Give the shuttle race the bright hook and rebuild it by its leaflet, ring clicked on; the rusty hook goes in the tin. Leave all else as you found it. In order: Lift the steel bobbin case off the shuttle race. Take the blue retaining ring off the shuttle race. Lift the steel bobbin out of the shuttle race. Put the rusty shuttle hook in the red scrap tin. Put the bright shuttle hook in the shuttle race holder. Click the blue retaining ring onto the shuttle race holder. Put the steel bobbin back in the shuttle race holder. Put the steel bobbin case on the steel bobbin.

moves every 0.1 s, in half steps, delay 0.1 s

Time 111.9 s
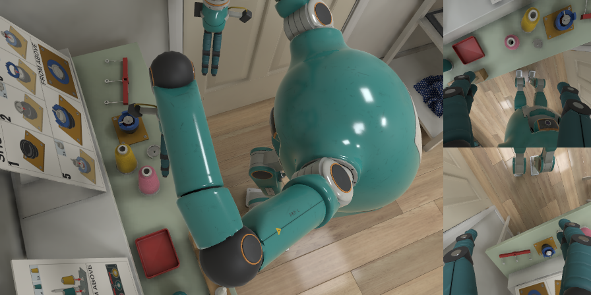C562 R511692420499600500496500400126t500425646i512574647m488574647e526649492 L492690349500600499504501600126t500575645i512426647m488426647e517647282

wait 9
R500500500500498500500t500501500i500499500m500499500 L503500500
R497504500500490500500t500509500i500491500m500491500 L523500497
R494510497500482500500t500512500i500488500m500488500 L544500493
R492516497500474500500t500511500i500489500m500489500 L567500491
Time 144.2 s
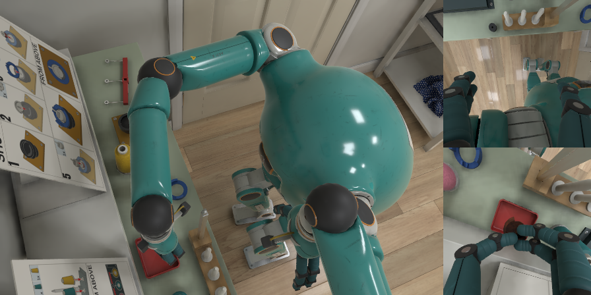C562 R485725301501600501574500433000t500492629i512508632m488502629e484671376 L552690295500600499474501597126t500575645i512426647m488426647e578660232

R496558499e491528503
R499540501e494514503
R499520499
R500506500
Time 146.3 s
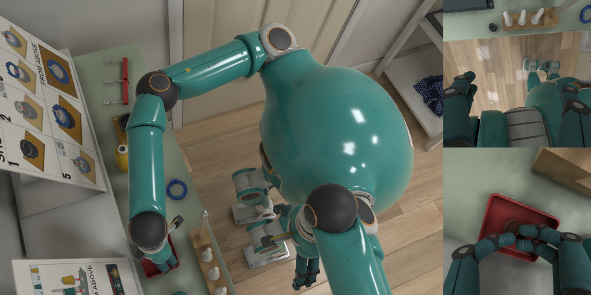C562 R482744301500600500574500432003t500488629i512511631m488506629e482682376 L551690295500600499474501597126t500575645i512426647m488426647e578660232

Ri500501499m500505501
Rm500503501
hold
hold
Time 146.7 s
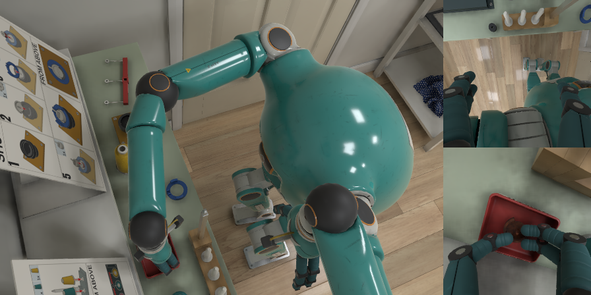C562 R482744301500600500574500432011t500485629i512513631m488513630e482682376 L551690295500600499474501597126t500575645i512426647m488426647e578660232

hold
R500478500
R499450499
R499424499e508456503
R500408503500498500500t500496500i500504500m500504500e510448504
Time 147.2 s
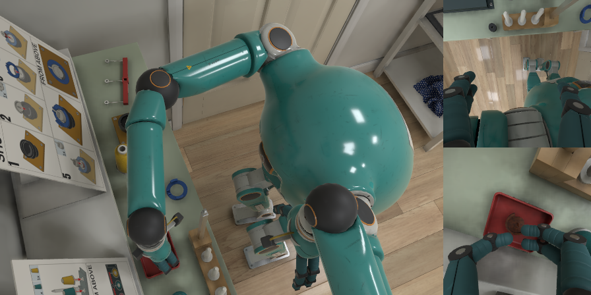C562 R482737301500600500574500432011t500485629i512513630m488513630e482679376 L551690295500600499474501597126t500575645i512426647m488426647e578660232

R498406516500490500500t500488500i500513500m500513500e504450516
R497420534500480500500t500484500i500517500m500517500e494458525
R494448551500462500500t500487500e481474544
R494476565500446500500e471490559
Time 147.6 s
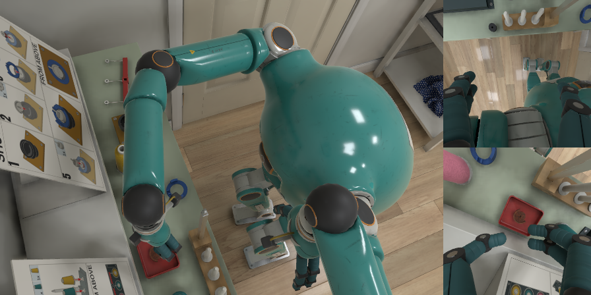C562 R481718306500600500581500441035t500473629i512526631m488526630e482669379 L552690295500600499474501597126t500575645i512426647m488426647e578660232

R494492573500438500500i500503500m500503500e467502569
R492498581500436500500e468504576
R493502582501436499500
R493500582501436499500
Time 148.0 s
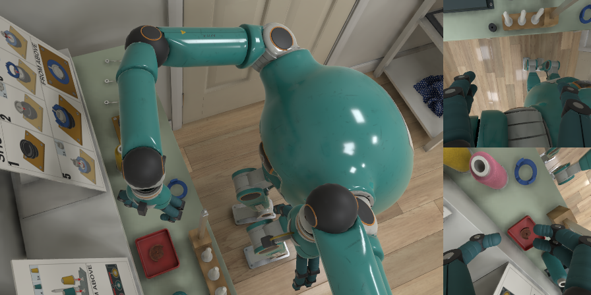C562 R480716323499600499599500484045t500468629i512530631m488530630e476668394 L551690295500600499474501597126t500575645i512426647m488426647e578660232

R493500582501434499500
R492500581500436500500
R492500581500436500500e491508579
R492500581500436500500e496504576
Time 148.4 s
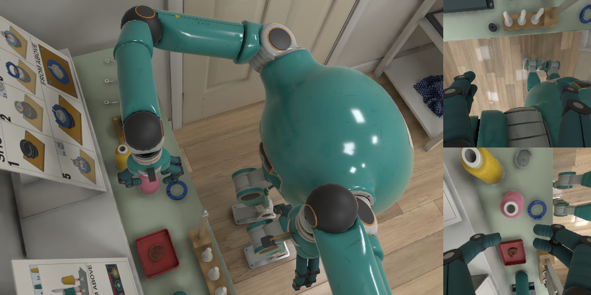C562 R478716340500600499595500532045t500468629i512530631m488530630e471671412 L551690295500600499474501597126t500575645i512426647m488426647e578660232

R493500582501436499500
R493502582501436499500
R493504579501436501500
R494508573500438500500
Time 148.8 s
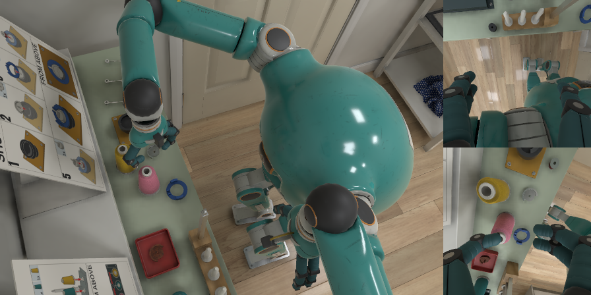C562 R477717358500600500569500573045t500468629i512530631m488530630e471673429 L551690295500600499474501597126t500575645i512426647m488426647e578660232

R494526565500446500500
R495550552500460500500e511528554
R498574530501478499500e504530533
R498584510
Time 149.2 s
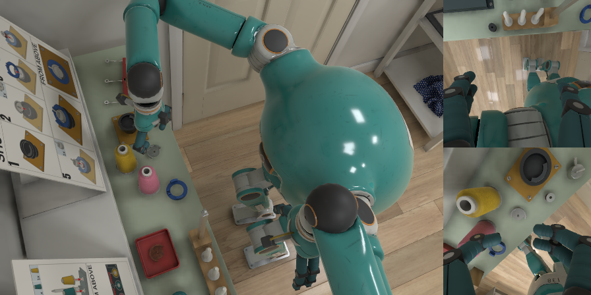C562 R476725371500600499539501592045t500468629i512530631m488530630e473679444 L551690295500600499474501597126t500575645i512426647m488426647e578660232

R500570500
R501550499
R500524500
R500508500
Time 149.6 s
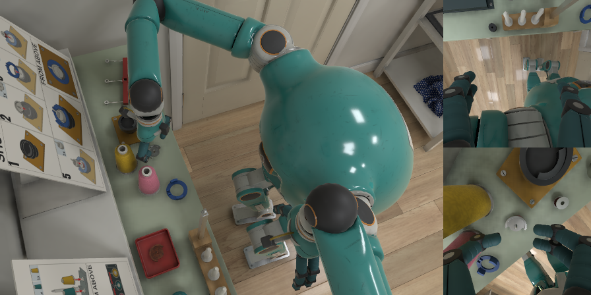C562 R476738372501600500538499593045t500468629i512531631m488530630e473686446 L551690295500600499474501597126t500575645i512426647m488426647e578660232

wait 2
R500502500
R499506499
R499510499
R499510499500498500500
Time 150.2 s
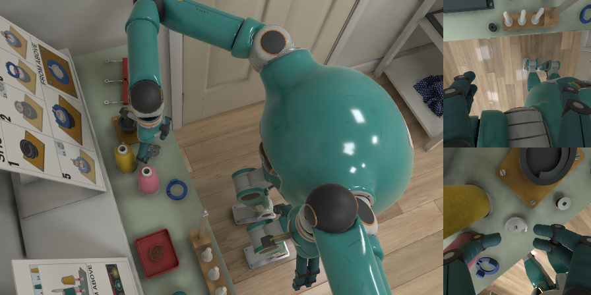C562 R476739372500600500538500593045t500468629i512531631m488530630e473687446 L551690295500600499474501597126t500575645i512426647m488426647e578660232

R499510499
R499510499
R499510499
R500510500
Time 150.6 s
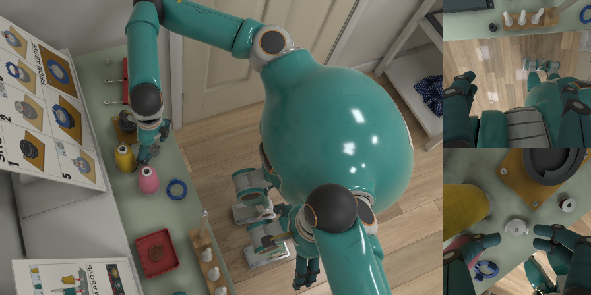C562 R475741371500600500537500593045t500468629i512531631m488530630e473688446 L551690295500600499474501597126t500575645i512426647m488426647e578660232

R500510500
R500512500
R500512500
R500510500
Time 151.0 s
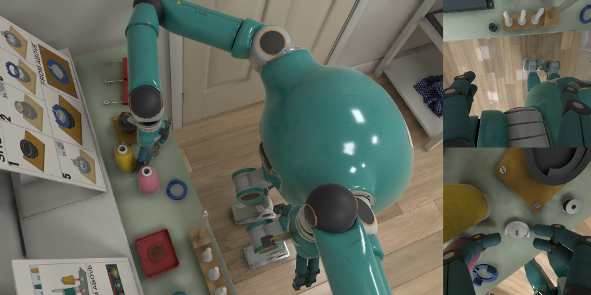C562 R475744371500600500537500593045t500468629i512531631m488530630e472689446 L551690295500600499474501597126t500575645i512426647m488426647e578660232

R500510500
R500510500
R500512500
R500512500
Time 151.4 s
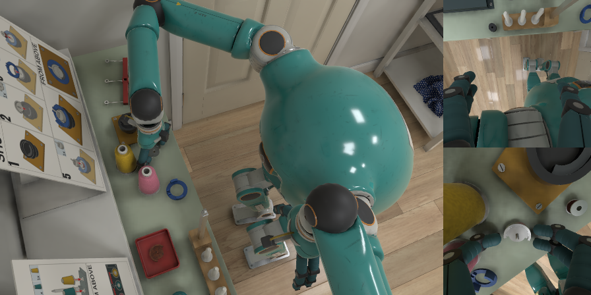C562 R475746371500600500537500593045t500468629i512531631m488530630e472690446 L551690295500600499474501597126t500575645i512426647m488426647e578660232

R500510500
R500500500
hold
hold
hold
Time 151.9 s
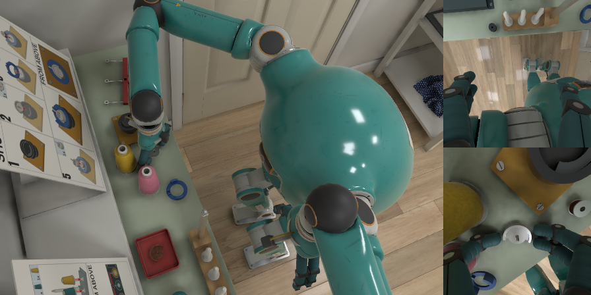C562 R475747371500600500537500593045t500468629i512531630m488531630e472691446 L552690295500600499474501597126t500575645i512426647m488426647e578660232

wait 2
R500496500
R500492500t500506500i500496500m500496500
Rt500507500i500495500m500495500
Ri500495500
Ri500495500m500495500
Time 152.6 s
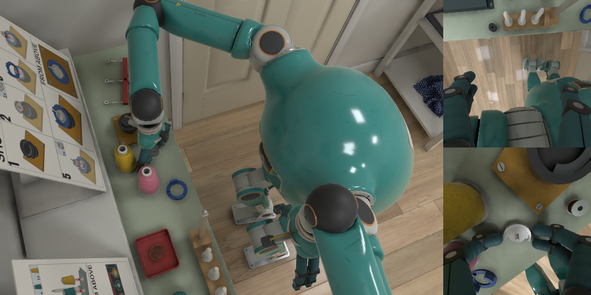C562 R475746371500600500537500593038t500473629i512528630m488528630e472691446 L551690295500600499474501597126t500575645i512426647m488426647e578660232

Rt500502500i500495500m500495500
Rt500497500i500495500m500500501
R500500500t500499499i500499499m500499499
Rt500503498i500498498m500498498
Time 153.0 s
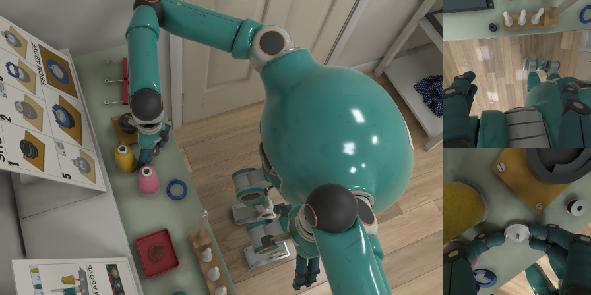C562 R475746371500600500537500593033t500474630i512524631m488525631e472691446 L552690295500600499474501597126t500575645i512426647m488426647e578660232

Rt500505498i500497498m500495498
Rt500504499i500498499m500496499
Rt500504499i500497499
Rt500505499m500495499
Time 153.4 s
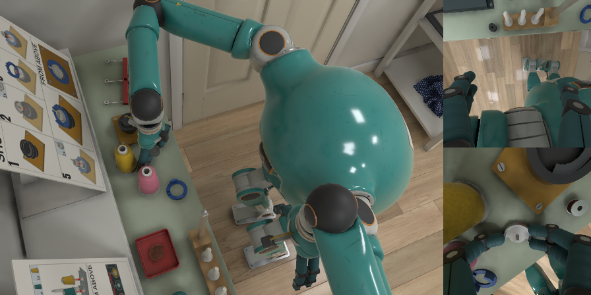C562 R475746371500600500537500593033t500474629i512523630m488525630e472691446 L552690295500600499474501597126t500575645i512426647m488426647e578660232

hold
R500498500t500505498i500496499
R500486500
R500470500
R500446500
